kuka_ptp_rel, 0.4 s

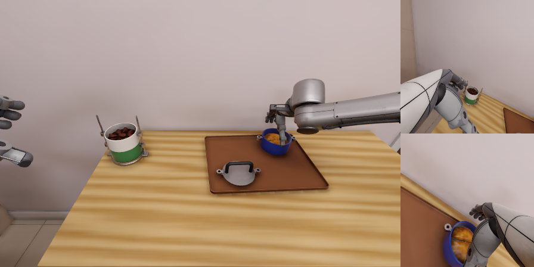R joints 94 73 -109 110 56 -47 82, 706 -324 84, 0 0 -100, 99 -10 0, 104, tips 7 -25 126, 25 127 126, 6 127 126, -11 128 122. L joints -16 107 76 142 -84 79 -56, 357 225 372, 49 -56 -67, -78 -63 -5, 104, tips 9 10 133, 25 -112 135, 7 -113 135, -11 -113 131. Torso joints 580. Camera 141 -5 513, 80 -5 -60, -6 -100 0

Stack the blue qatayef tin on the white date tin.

R: PTP_REL {A1 -0.53, A2 1.06, A3 0.03, A4 -0.46, A5 0.26, A6 0.93, A7 -1.41}
L: PTP_REL {A1 0.01, A2 0.08, A3 0.02, A4 0.00, A5 0.01, A6 0.00, A7 0.07}
